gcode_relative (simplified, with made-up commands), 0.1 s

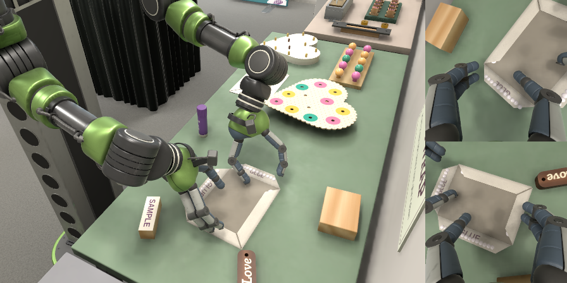R 490 -219 35, 53 15 -84, 24 -97 -2, 89, tips 0 -54 146, 12 53 147, -12 52 148. L 556 -99 30, 44 -41 -80, -88 -39 -28, 60, tips 0 40 146, 12 -37 146, -12 -37 147. Base. Camera 672 -655 601, -30 70 -65, 93 36 -3

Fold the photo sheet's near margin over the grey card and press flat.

T1 G91 G1 X-11.5 Y-4.7 Z0.2 A-1.6 B-0.7 C0.1 S126.1
T1 M100 (index) 0.0 5.0 -0.7
T1 M100 (middle) 0.0 3.0 -0.5
T2 G91 G1 X0.0 Y0.0 Z0.0 A0.0 B0.0 C0.0 S65.5
